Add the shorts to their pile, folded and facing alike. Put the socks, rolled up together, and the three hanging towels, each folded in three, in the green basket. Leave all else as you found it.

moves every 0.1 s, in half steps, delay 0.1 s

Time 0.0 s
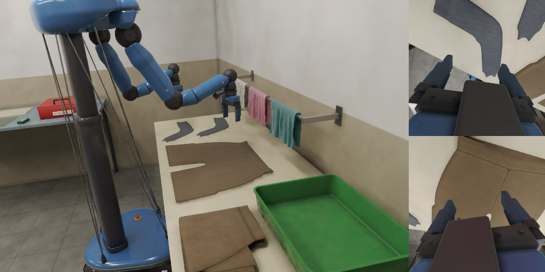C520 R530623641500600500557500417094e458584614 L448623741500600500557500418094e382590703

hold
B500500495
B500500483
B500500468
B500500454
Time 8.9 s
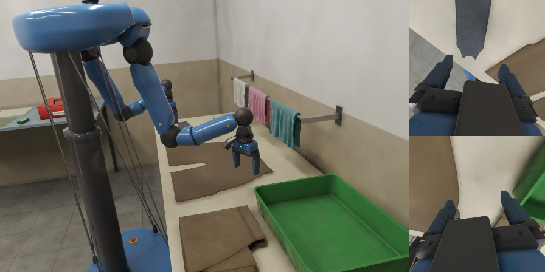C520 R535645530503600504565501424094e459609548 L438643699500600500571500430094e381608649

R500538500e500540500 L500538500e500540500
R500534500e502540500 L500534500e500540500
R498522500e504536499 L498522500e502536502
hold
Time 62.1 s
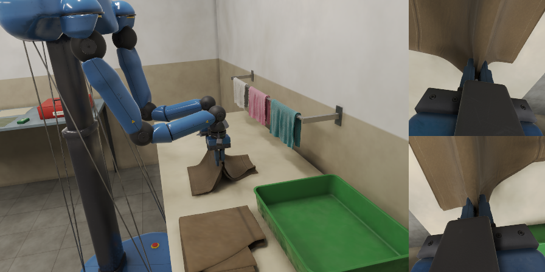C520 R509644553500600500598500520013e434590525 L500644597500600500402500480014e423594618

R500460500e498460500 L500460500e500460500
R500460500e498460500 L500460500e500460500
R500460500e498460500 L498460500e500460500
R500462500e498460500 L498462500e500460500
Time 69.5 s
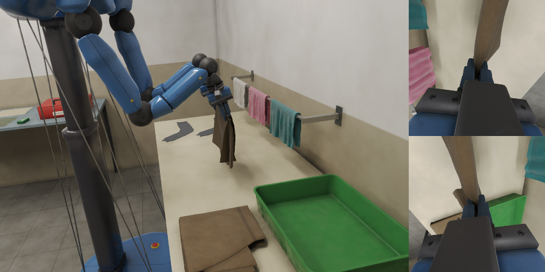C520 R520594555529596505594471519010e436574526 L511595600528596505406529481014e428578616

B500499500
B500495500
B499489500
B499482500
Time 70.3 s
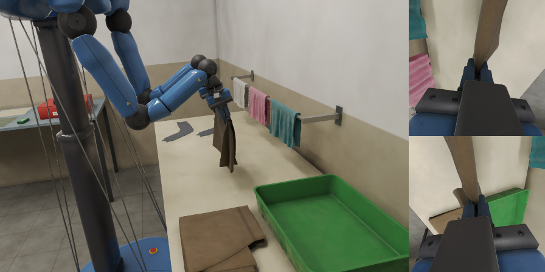C520 R519594540529596505594471519010e435574512 L510595585528596505406529481014e427578601

B497455500
B497451500
B497447500
B497445500
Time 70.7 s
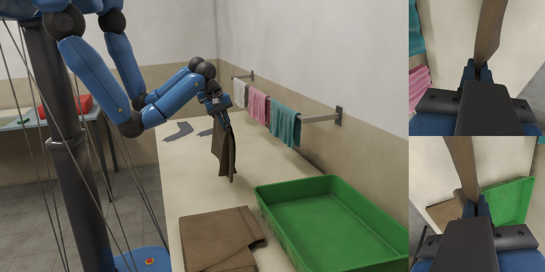C520 R517594519529596505594471519010e433574490 L508595564528596505406528481014e425578580

B496443500
B496441500
B496440500
B497441500
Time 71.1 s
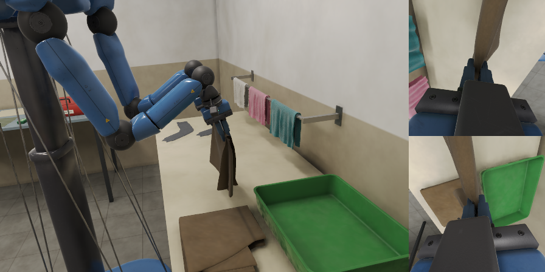C520 R514594493529596505594471519010e430574464 L505595538528596505406529481014e422578554

B497442500
B497444501
B497446501
B497449500
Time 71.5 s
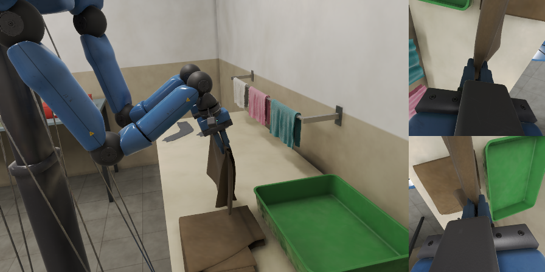C520 R512594468529596506594471519010e428574439 L503595512528596506406529481014e420578529

B497452500
B497457500
B497462500
B498467500
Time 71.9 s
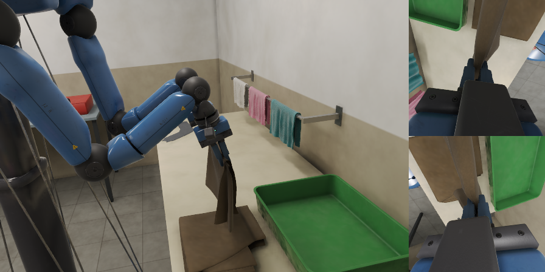C520 R510594448529596506594471519010e426574420 L501595493528596506406529481014e418578510

B499473500
B499479500
B499486500
B499492500
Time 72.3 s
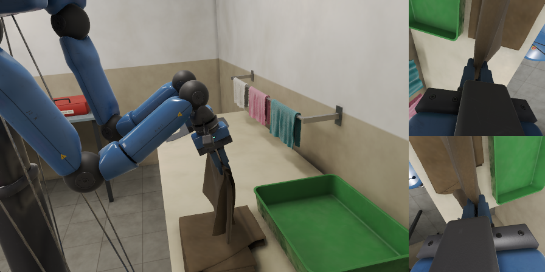C520 R509594438529596506594471519010e425574410 L500595483528596506406529481014e417578500

hold
hold
hold
hold
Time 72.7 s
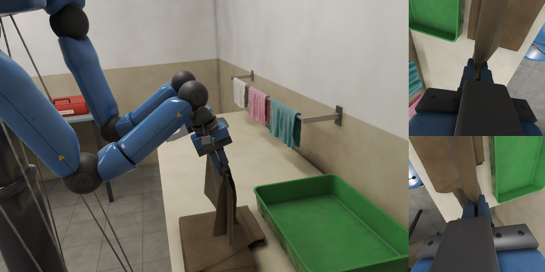C520 R509594438529596505594471519010e425574410 L500595483528596505406529481014e417578499

hold
hold
hold
hold
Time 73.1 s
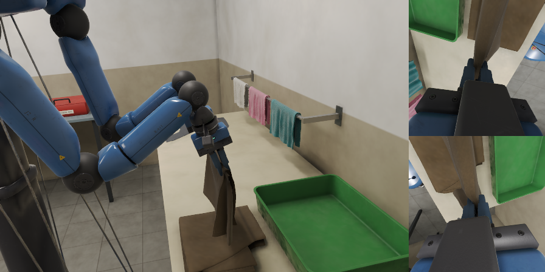C520 R509594438529596505594471519010e425574410 L500595483528596506406529481014e417578499

hold
hold
hold
hold
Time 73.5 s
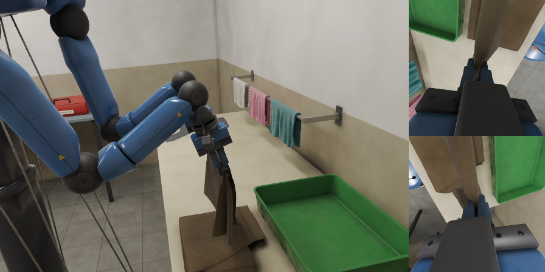C520 R509594438529596505594471519010e425574410 L500595483528596505406529481014e417578499

hold
hold
R518498501500500498500 L518498501501500496500
R540498505501500494500 L538498505501500494500
